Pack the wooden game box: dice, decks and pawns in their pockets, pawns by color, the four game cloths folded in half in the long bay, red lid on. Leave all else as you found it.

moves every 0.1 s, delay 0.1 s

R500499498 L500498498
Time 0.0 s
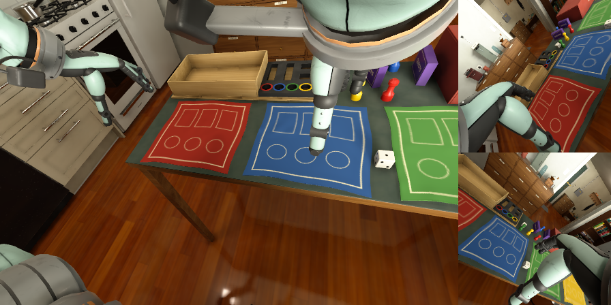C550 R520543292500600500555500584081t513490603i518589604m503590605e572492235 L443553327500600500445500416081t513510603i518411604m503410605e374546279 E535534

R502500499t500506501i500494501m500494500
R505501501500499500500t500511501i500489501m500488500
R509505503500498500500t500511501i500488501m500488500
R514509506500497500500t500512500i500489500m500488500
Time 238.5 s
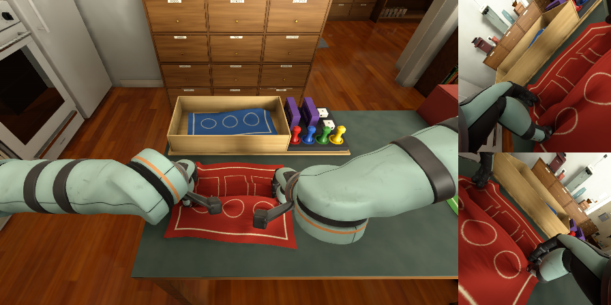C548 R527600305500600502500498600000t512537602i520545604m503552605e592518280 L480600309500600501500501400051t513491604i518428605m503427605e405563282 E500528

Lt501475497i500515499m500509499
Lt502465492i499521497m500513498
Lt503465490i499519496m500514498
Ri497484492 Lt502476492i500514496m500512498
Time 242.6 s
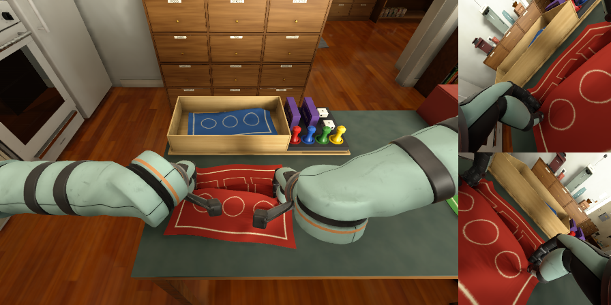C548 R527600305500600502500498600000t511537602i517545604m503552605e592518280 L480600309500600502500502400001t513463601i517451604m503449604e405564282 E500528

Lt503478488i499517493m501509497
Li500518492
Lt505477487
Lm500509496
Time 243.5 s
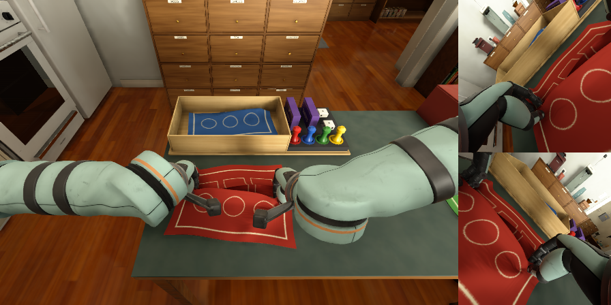C548 R527600305500600502500498600000t510537602i517545604m503552605e592519280 L480600309500600502500502400000t515463602i522452604m503450604e405564282 E500528

Li498519492m501510496
Li499519491
Li499520491
hold
Lt503476486
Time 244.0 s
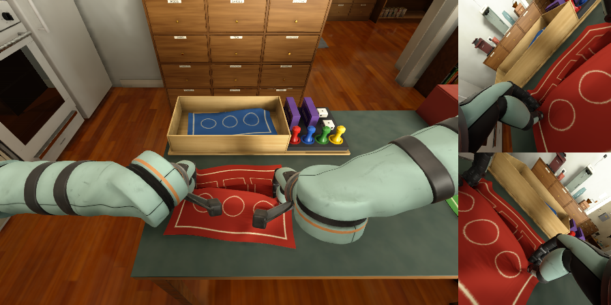C548 R527600305500600502500498600000t511537602i517545604m503552605e591519280 L480600309500600502500502400000t513463602i517451605m503451604e405564282 E500528

R501501499 L500502499t503475486m500510495
R501498500 L500500499
R501495500499501500500 L501496499499501500500
R501490501 L501492499499501500500
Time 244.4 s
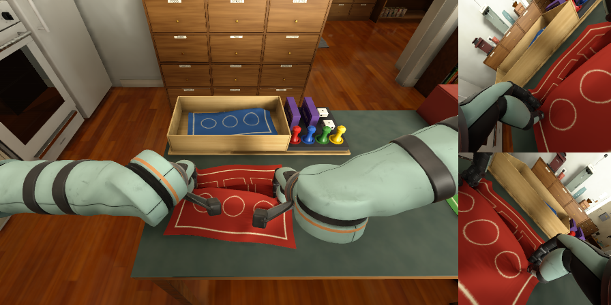C548 R527600305500600501500499600000t510537602i517545604m503552605e592518280 L480600309500600502500502400000t515463602i519451605m503451604e405563282 E500528

R501487501500501500500 L500489499
R500486500500501500500i499483491 L500487499499501500500
R500486501499501500500 L500487499m501510496
R500487502499501500500 L500488500
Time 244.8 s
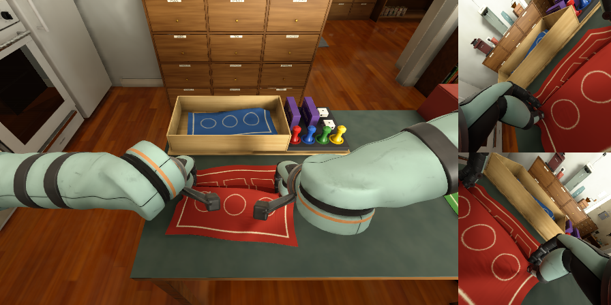C548 R527595305500600501501499600000t510538602i518545604m503552605e593515278 L480596309500600500498500400000t515463602i519451605m503452604e405560282 E500528

R500488502 L500488501
R500487502500501500500 L500488501499501500500t502474485i497520490
R499487502 L500488500
R499487503 L500488501
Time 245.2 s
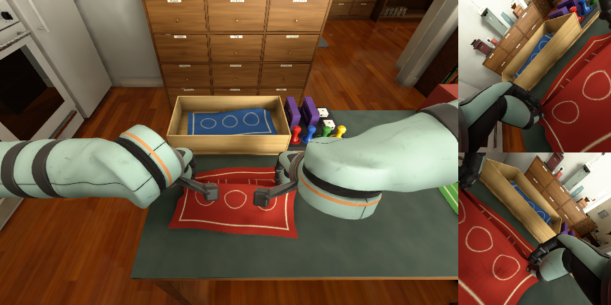C548 R527590306500600500503500600000t511537602i519545604m503552605e594513276 L480591310500600499497499400000t515463602i519451605m502454604e405556283 E500528

R499487504 L499488502m502508496
R499488504 L499488503i498521490
R499489505 L499489503
R499488506 L499489504
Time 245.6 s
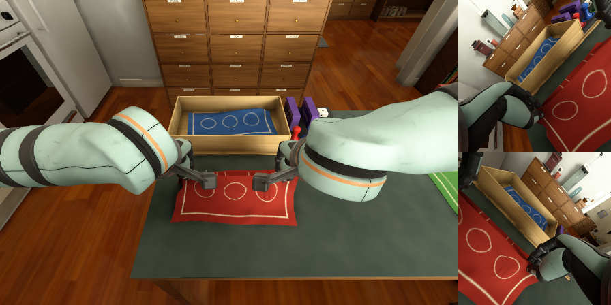C548 R527585308500600500503500600000t511537602i519545604m503552605e594510274 L479586311500600499497499400000t515463602i518451605m503454604e405553283 E500528

R499488505 L499489504
R499488505 L499489504
R499488505500501500500 L499489504
R499488505 L499489504
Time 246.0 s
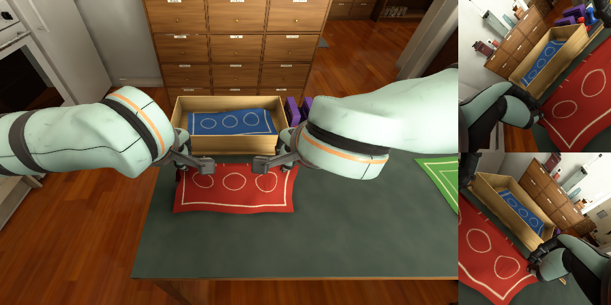C548 R526580311500600500503500600000t511537602i519545604m503552605e594509273 L479582313500600499497499400000t515463602i518451605m503454604e405550283 E500528

R499488505 L499489504
R499488505 L499489504
R499488505 L499489504
R499488504 L499489504
